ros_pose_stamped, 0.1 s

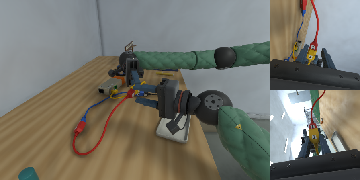R 964 205 133, -46 87 -18, 11 -15 -98, 27. L 942 259 133, 98 -21 -7, 10 12 99, 40. Camera 837 643 351, 26 -85 -46, -96 -29 -1
right_pose: {position: {x: 0.9641, y: 0.2052, z: 0.1328}, orientation: {x: -0.743, y: -0.195, z: 0.146, w: 0.624}}
right_gripper: {position: 0.0273}
left_pose: {position: {x: 0.9417, y: 0.2593, z: 0.1329}, orientation: {x: 0.538, y: 0.498, z: 0.391, w: 0.557}}
left_gripper: {position: 0.0399}

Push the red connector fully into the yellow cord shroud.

right_pose: {position: {x: 0.9609, y: 0.2096, z: 0.1239}, orientation: {x: -0.751, y: -0.255, z: 0.100, w: 0.601}}
right_gripper: {position: 0.0004}
left_pose: {position: {x: 0.9269, y: 0.2619, z: 0.1335}, orientation: {x: 0.567, y: 0.524, z: 0.366, w: 0.520}}
